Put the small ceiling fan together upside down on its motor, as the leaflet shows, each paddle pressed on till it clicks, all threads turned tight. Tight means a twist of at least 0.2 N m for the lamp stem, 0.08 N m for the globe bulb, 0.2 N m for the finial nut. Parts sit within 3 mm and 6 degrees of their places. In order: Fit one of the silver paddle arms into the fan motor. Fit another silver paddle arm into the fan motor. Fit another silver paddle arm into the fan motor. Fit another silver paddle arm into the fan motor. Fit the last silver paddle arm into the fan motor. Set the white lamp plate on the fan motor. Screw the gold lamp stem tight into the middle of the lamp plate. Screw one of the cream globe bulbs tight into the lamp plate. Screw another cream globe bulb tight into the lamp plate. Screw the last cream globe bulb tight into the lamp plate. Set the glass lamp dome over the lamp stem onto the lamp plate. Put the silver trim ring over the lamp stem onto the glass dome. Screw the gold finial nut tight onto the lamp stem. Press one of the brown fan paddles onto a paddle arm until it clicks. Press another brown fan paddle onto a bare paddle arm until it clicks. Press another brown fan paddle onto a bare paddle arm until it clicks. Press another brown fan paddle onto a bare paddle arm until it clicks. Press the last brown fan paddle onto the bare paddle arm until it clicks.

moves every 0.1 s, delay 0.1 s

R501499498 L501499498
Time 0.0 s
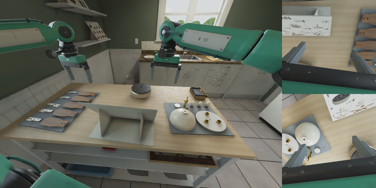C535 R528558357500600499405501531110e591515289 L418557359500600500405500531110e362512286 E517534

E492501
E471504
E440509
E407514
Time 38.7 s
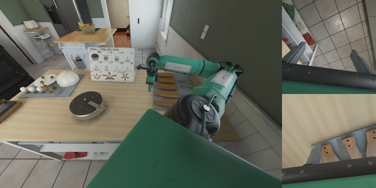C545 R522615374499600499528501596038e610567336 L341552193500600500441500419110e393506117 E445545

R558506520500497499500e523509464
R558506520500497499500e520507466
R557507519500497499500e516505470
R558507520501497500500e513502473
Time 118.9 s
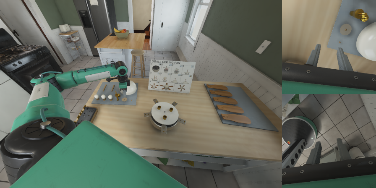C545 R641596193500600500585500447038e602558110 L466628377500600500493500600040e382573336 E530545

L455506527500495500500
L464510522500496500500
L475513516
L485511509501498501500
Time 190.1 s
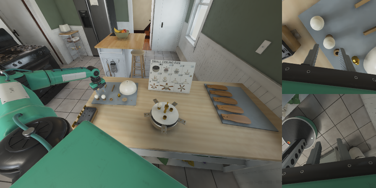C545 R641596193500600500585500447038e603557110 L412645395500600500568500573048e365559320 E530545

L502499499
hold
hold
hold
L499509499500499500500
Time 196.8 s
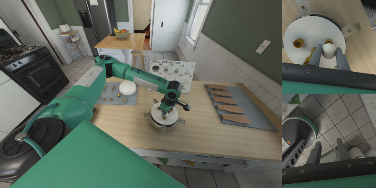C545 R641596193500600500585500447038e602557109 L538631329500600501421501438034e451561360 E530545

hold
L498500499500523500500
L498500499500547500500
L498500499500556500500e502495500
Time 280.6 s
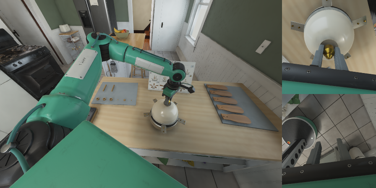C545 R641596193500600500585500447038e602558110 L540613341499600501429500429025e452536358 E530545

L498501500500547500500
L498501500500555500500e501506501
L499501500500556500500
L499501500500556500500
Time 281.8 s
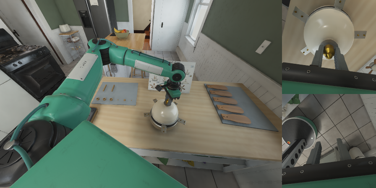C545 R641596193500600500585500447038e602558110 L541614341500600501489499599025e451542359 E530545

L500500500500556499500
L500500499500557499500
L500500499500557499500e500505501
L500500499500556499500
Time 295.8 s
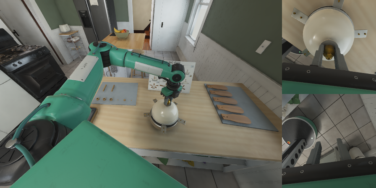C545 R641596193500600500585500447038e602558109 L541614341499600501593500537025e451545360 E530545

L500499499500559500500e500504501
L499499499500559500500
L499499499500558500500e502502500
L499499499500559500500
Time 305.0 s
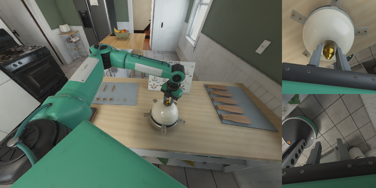C545 R641596193500600500585500447038e602558109 L540615341499600501575501434034e451548360 E530545

L498499499500446500500
L499498499501446500500
L499499500500445500500e501497500
L498500500500445500500
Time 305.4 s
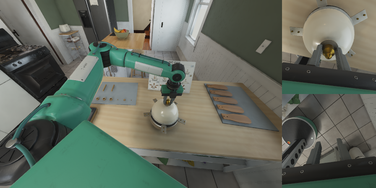C545 R641596193500600500585500447038e602557110 L541614341499600501598500521034e451545360 E530545

L498500500500446500500
L498500499500445500500e503496499
L499499500500446500500
L499498499500445500500
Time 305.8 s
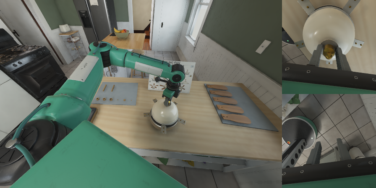C545 R641596193500600500585500447038e602558109 L541615341499600501559500581034e451544360 E530545

L498499499500445500500e503496499
L498499500500457500500
L499499500500480500500
L499499500500495500466
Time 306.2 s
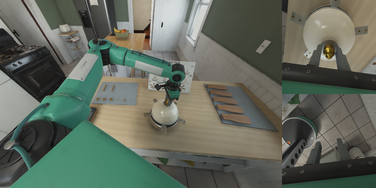C545 R641596193500600500585500447038e602558110 L541615341499600501487499599034e451542359 E530545

hold
hold
hold
L498499499500513500500
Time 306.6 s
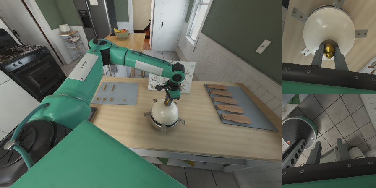C545 R641596193500600500585500447038e602558110 L541615341499600501482499598026e451542359 E530545

L498499499500535500500
L498499499500549500500e499504501
L498499499500553500500
L498499500500554500500e502502500
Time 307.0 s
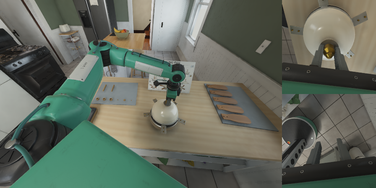C545 R641596193500600500585500447038e602558109 L541615341499600501536499593026e451544360 E530545

L498499500500554500500
L499499500500554500500e501502500
L499499500500553500500
L499499501500554500500
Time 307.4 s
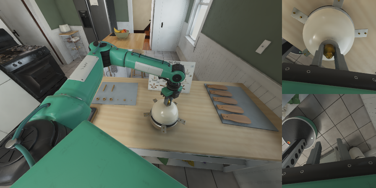C545 R641596193500600500585500447038e602557110 L541615341499600501593500537026e451545360 E530545

L499499501500554500500e499504501
L499499501500554500500
L500499501500554500500e502501500
L500499501500554500500
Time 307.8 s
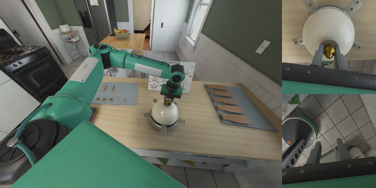C545 R641596193500600500585500447038e602558110 L540615341500600501591501457026e451548360 E530545

L500500500500555500500e501501500
L499500499500556500500
L499500499500556500500
L499499499500543500500e501501500
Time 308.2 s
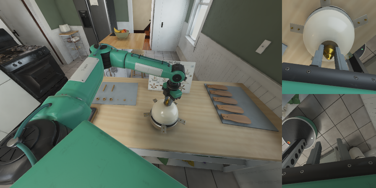C545 R641596193500600500585500447038e602558110 L541615341499600501531501405026e451548360 E530545

L498500499500521500500
hold
hold
L498499500500501500516
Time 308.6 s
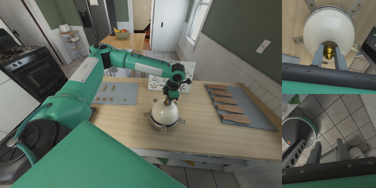C545 R641596193500600500585500447038e602558110 L541615341499600501503501400026e451547360 E530545

hold
hold
hold
L499498499
L499488499
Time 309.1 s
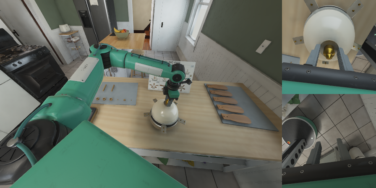C545 R641595193500600500585500447038e602558110 L540614341499600501503501400042e451547360 E530545

L498475500
L492461502500497499500
L484456503500493500500e482479498
L465468508500485500500e466483497
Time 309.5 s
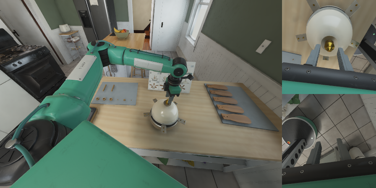C545 R641596193500600500585500447038e601558109 L539605342500600501504501400042e448543360 E530545

L448484512500478500500e449491495
L439494514499474500500e441499492
L438496513500473500500e440504489
L438497511500472500500e439505484
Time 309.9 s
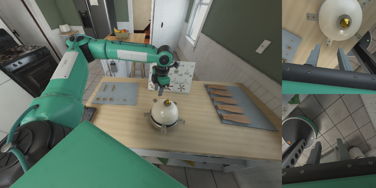C545 R641596193500600500585500447038e602558110 L520596347500600501534501406042e428539358 E530545

L439497508500472500500e441504479
L438497505500472501500
L437497504500472501500
L438498502500472501500
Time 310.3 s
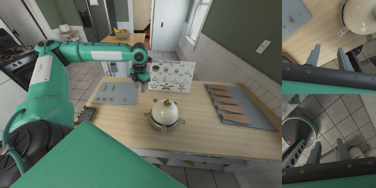C545 R641596193500600500585500447038e602558110 L494594351500600501570500428042e400541349 E530545

L437497500500471501500
L437496498500472500500
L437497496500472500500
L438497493500472501500
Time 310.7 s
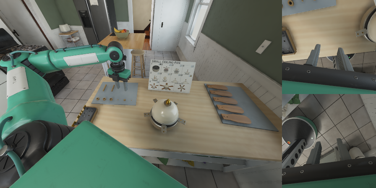C545 R641596193500600500585500447038e602558110 L463593351501600501595500469042e371551327 E530545

L438497490500471501500
L440497489500472501500
L440499487499472501500
L439501484500472500500e475528439
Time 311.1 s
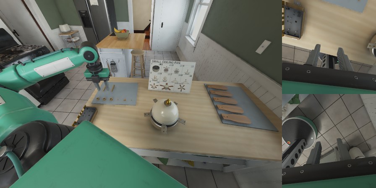C545 R641596193500600500585500447038e603558110 L440593348500600501600500506042e358558310 E530545

L440503482500473500500e479521436
L445505482500475501500e484506439
L450506483499477501500e487489440
L461504487500482501500e492486452
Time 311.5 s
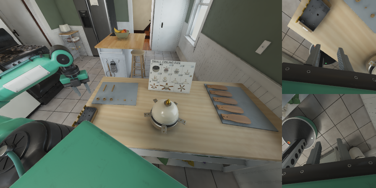C545 R641596193500600500585500447038e603557110 L413595341501600500587499549042e347565276 E530545

L472502491500488501500e496486466
L486501496500494501500e498491483
hold
hold
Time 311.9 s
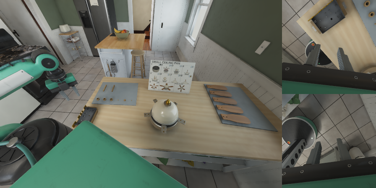C545 R641596193500600500585500447038e603558110 L402596338500600500578499562042e346561267 E530545

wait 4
L500500500
hold
hold
hold
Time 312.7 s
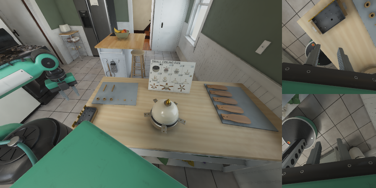C545 R641596193500600500585500447038e603558110 L402596338500600500578500562042e345561267 E530545

B500500502
B500498508
B499495517
B498492526
B498490534
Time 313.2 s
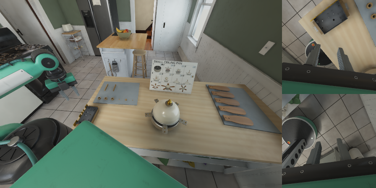C545 R641596193500600500585500447038e603558110 L402596338500600500578500562042e346561267 E530545

B498488542
B498485551
L500500500 B498483558
B498482564
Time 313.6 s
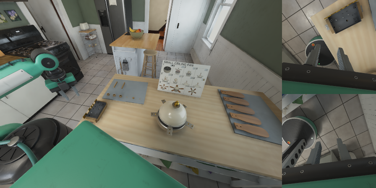C545 R641596193500600500585500447038e603558110 L402596338500600500578500562042e346561267 E530545

B497481568
B497479573
B497478576
B497477579
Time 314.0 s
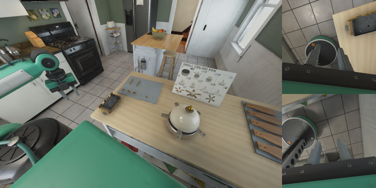C545 R641596193500600500585500447038e603558110 L402596338500600500578500562042e346561267 E530545

B497476582
B497477580
B497477580
B497478578
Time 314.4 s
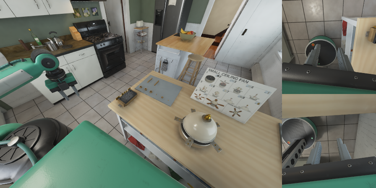C545 R641596193500600500585500447038e603558110 L402596338500600500578500562042e345561267 E530545

B498478576
B498480570
B497481567
B497482562
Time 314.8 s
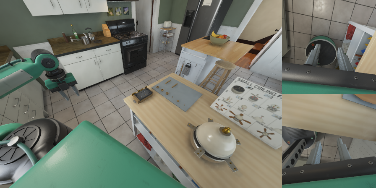C545 R641596193500600500585500447038e603558110 L402596338500600500578500562042e345561267 E530545

B498484555
B498487547
B498489540
B499491531
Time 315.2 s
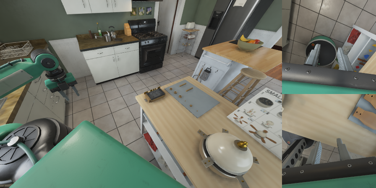C545 R641596193500600500585500447038e603558110 L402596338500600500578500562042e345561267 E530545

B499493523
B499496514
B499498506
B496495504
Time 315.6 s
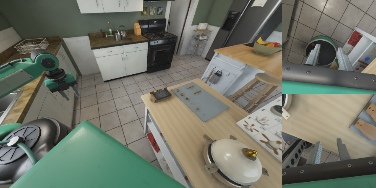C545 R641596193500600500585500447038e603558110 L402596338500600500578500562042e345561267 E530545

B489489508
B481481513
B475473518
B469466523
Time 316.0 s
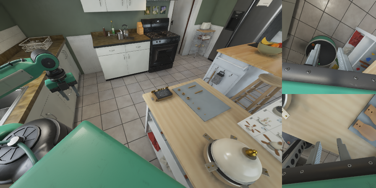C546 R641595192500600499585499447038e603557108 L402597337500600500578500562042e346561265 E530545

B464461527
B460456530
B458453532
B457452533
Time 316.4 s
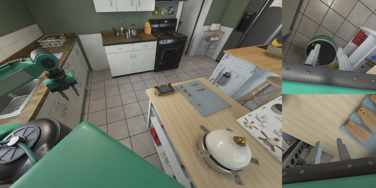C545 R641596193500600500585500447038e603558110 L402596338500600500578500562042e346561267 E530545

B456452534
B457452534
B459455532
B462459529
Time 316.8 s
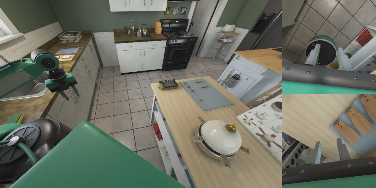C545 R641596193500600500585500447038e603558110 L402596338500600500578500562042e346561267 E530545

B466463526
B472469521
B478476516
B485484511
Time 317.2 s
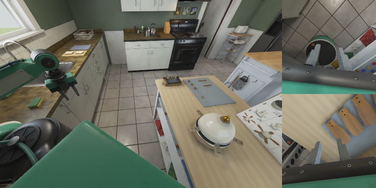C545 R641596193500600500585500447038e604558111 L402596338500600501578500562042e345561266 E530545

B492492506
hold
hold
hold
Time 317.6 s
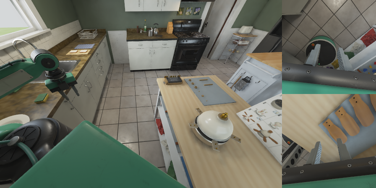C545 R641596193500600500585500447038e603558111 L402596338500600500578500562042e345561267 E530545

hold
hold
E498500
E484500
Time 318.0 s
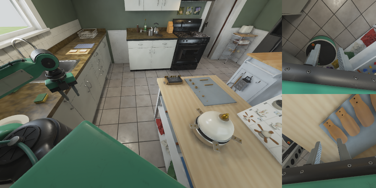C545 R641596193500600500585500447038e603558110 L402596338500600500578500562042e345561267 E530545

E458500
E426500
E395500
E370500
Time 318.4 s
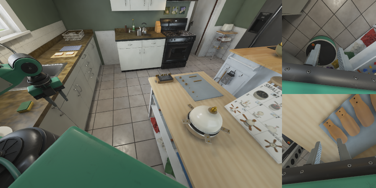C545 R644596215500600500592500460038e619558127 L386596323500600500568500573042e341561244 E521545

E354500
E349500
E353500
E366500
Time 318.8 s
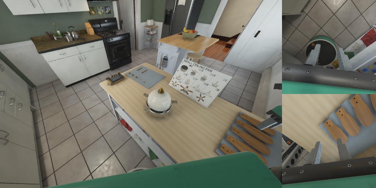C545 R617596310500600500596500527038e653558226 L349596231500600500507500600042e363561142 E482545

E389500
E420500
E454500
hold
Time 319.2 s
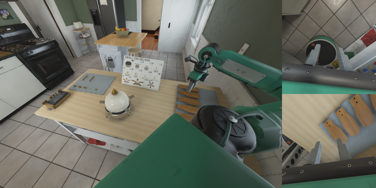C545 R569596353500600500576500565038e637558292 L360596168500600500464500593042e411561093 E457545

hold
hold
hold
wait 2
R502510503500497500527
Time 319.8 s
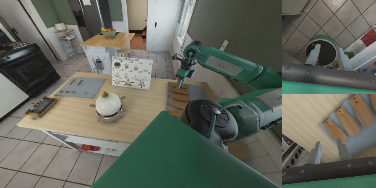C545 R560596358500600500571500571038e632558302 L365596158500600500457500590042e421561087 E453545

R503523508500494500500
R505536512500490500500
R506545516500487500500e500500503
R507551518500486500500e498502507 Le500502500
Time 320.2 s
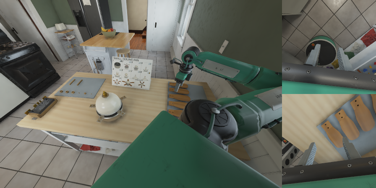C545 R561605362500600500564500577065e632557302 L365596158500600500457500590042e421561087 E453545

R507555519500485500500e497500511
R507555519501484500500e495499515
R507555519501484500500e493500519
R507551518501486500500e492500521
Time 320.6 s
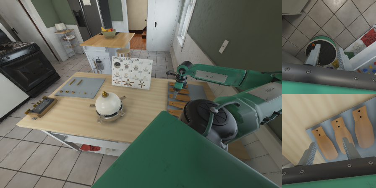C545 R564629369500600499545501589065e630556307 L365596158500600500457500590042e421561087 E453545

R507546516501487500500e491501521
R505535512501490500500e492501518
R503525509500493500500e494502514
R501512504 Le500498500
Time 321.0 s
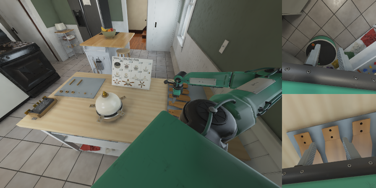C545 R567650377501600499526501597065e626557318 L365596158500600500457500590042e421561087 E453545

R501503501501499500500
hold
R500499499
hold
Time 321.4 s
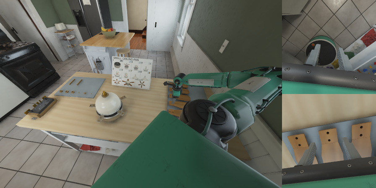C545 R567652378501600500524500597065e626557318 L365595158500600500457500590042e421560087 E453545

hold
hold
R499499500
hold
hold
